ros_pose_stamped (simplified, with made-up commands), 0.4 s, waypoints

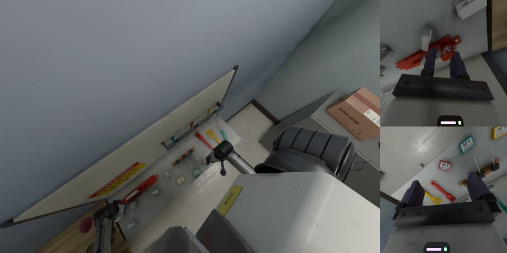R 139 -217 209, -6 22 -97, 57 81 14, 94. L 401 381 99, 0 0 -100, 76 65 0, 32. Base. Camera 197 -42 1035, 24 -27 -93, -75 -66 0
right_pose: {position: {x: 0.1386, y: -0.2166, z: 0.2094}, orientation: {x: -0.292, y: -0.950, z: -0.095, w: 0.063}}
right_gripper: {position: 0.0940}
left_pose: {position: {x: 0.4015, y: 0.3805, z: 0.0993}, orientation: {x: 0.420, y: 0.907, z: 0.001, w: 0.001}}
left_gripper: {position: 0.0320}
base: {forward: 0.0000, left: 0.0000, turn_left: 0.000}

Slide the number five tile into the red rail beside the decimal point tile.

right_pose: {position: {x: 0.1388, y: -0.2167, z: 0.2092}, orientation: {x: -0.292, y: -0.950, z: -0.095, w: 0.063}}
left_pose: {position: {x: 0.3753, y: 0.3652, z: 0.0856}, orientation: {x: 0.454, y: 0.891, z: 0.002, w: 0.001}}
